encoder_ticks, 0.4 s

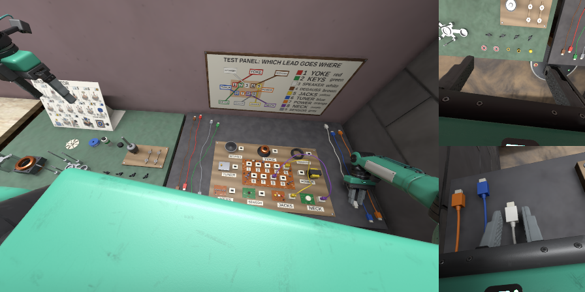R joints 55 52 -98 49 90 -100 -7, 402 -603 16, -78 -8 -62, -10 99 -1, 30. L joints -46 82 72 111 94 -116 15, 378 581 467, 0 0 -100, 0 -100 0, 110. Torso joints 804. Base. Camera 122 14 760, 52 11 -85, 20 -98 0
2670,2634,933,2610,3069,912,1973,30,1519,2982,2871,3313,3121,731,2221,110,804,0,0,2048

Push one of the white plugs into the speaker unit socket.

2668,2633,933,2609,3066,914,1970,0,1519,2983,2871,3313,3121,731,2221,110,804,0,0,2048
